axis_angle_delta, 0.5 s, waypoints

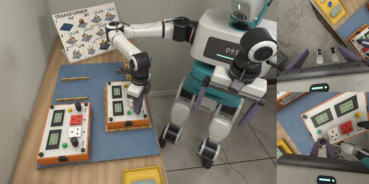R 393 -283 105, 0 0 -100, -100 -4 0, 25. L 440 22 293, 0 0 -100, 0 -100 0, 128. Base. Camera 890 -56 771, -63 -29 -72, -45 89 4

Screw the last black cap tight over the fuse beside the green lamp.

right position: 0.0 0.0 0.0; rotation: 0.00 -0.01 -1.00 0.5; gripper: 3.6
left position: 0.0 0.0 0.0
